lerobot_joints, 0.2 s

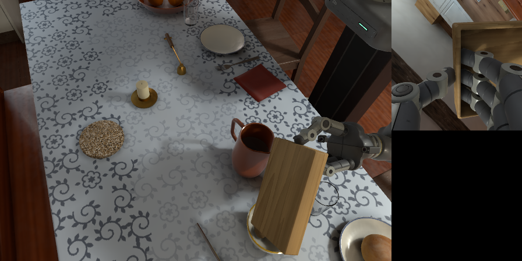R joints -64 65 -2 109 122 -130 -90, 523 339 252, 94 -21 28, 34 69 -64, 0, tips 0 -12 176, 30 9 177, 0 11 178, -30 12 178. Torso joints 817. Camera 879 551 800, -23 -51 -83, -92 39 2
{"j1.pos": -64.3, "j2.pos": 65.4, "j3.pos": -1.6, "j4.pos": 109.1, "j5.pos": 121.9, "j6.pos": -130.0, "j7.pos": -89.8, "grip.pos": 0, "thumb_x.pos": 0.0, "thumb_y.pos": -12.0, "thumb_z.pos": 175.6, "index_x.pos": 30.3, "index_y.pos": 9.2, "index_z.pos": 177.4, "middle_x.pos": 0.0, "middle_y.pos": 10.7, "middle_z.pos": 177.5, "ring_x.pos": -30.3, "ring_y.pos": 12.4, "ring_z.pos": 177.8, "t1.pos": 816.8}

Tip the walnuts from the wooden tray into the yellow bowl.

{"j1.pos": -67.8, "j2.pos": 68.7, "j3.pos": -4.0, "j4.pos": 104.7, "j5.pos": 128.2, "j6.pos": -132.6, "j7.pos": -90.0, "grip.pos": 0, "thumb_x.pos": 0.0, "thumb_y.pos": 8.1, "thumb_z.pos": 164.6, "index_x.pos": 30.3, "index_y.pos": 4.0, "index_z.pos": 175.3, "middle_x.pos": 0.0, "middle_y.pos": -1.6, "middle_z.pos": 171.7, "ring_x.pos": -30.3, "ring_y.pos": -6.2, "ring_z.pos": 168.0, "t1.pos": 816.8}
